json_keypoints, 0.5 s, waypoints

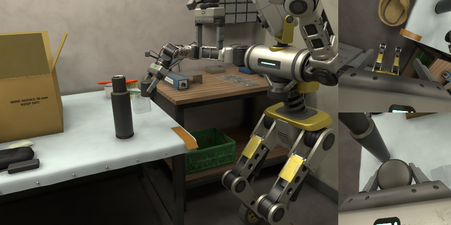R 516 -347 181, 67 -1 -75, -2 -100 0, 77. L 404 -6 393, 0 0 -100, 0 -100 0, 110. Camera 974 788 500, -42 -84 -34, -88 46 -5
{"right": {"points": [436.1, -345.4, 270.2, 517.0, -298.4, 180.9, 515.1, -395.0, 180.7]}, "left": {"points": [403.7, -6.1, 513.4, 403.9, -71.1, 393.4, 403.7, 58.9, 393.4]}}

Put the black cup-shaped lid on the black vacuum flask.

{"right": {"points": [490.9, -316.8, 416.5, 574.7, -280.3, 327.5, 567.0, -366.6, 327.0]}, "left": {"points": [403.6, -6.1, 513.8, 403.8, -71.2, 393.8, 403.7, 58.8, 393.7]}}
